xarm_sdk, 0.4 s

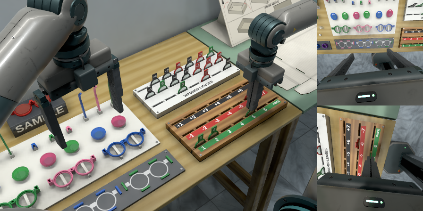R 435 -232 38, 0 0 -100, -99 11 0, 2. L 511 247 264, 0 0 -100, 0 -100 0, 128. Base. Camera 49 437 771, 56 -45 -70, -66 -75 -5
right.set_servo_cartesian([434.8, -232.1, 38.5, 179.9, -0.1, -96.5])
right.set_gripper_position(14)
left.set_servo_cartesian([510.8, 247.0, 263.6, -179.9, 0.1, 0.0])
left.set_gripper_position(850)
base.move(0.0, 0.0, 0.0)

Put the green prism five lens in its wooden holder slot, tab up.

right.set_servo_cartesian([434.7, -232.3, 38.6, 179.9, -0.2, -96.5])
right.set_gripper_position(173)
left.set_servo_cartesian([511.0, 247.0, 263.5, -180.0, 0.1, 0.0])
base.move(-0.2, 0.0, 0.0)
